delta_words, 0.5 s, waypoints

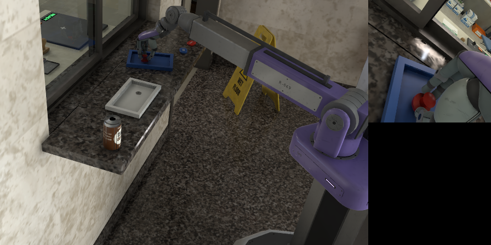R -66 862 1663, 0 100 -1, -93 0 36, 21, tips 15 29 121, 21 66 123, 4 65 122, -12 60 120, -28 62 108. Camera 894, 6 58 82, 99 -11 0

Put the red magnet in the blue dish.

R down 5 near 1 tipaway 0 close 15t500504499i500497500m500499500r500500500l500501500
